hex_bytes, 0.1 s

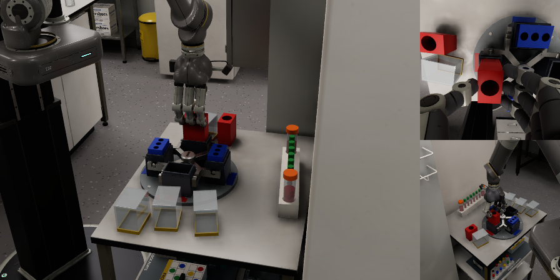R -56 644 1273, 0 100 0, -25 0 -97, 35, tips 0 -30 175, 30 28 178, 0 29 177, -30 28 178. Base. Camera 1637, -1 50 87, 100 2 0

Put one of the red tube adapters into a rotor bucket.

8097FD8AA800800800DDF800800800800800800800800800800800800800800800
